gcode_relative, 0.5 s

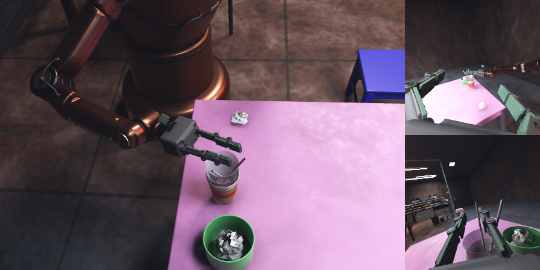R 825 -361 705, 94 31 15, 32 -95 0, 36. L 539 127 899, 38 -92 -7, -86 -33 -39, 138. Camera 1327 -770 1543, -54 36 -76, 63 77 -8

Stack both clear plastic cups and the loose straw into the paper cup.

T1 G91 G1 X-26.6 Y-9.1 Z11.4 A-0.7 B0.9 C0.0 S36.0
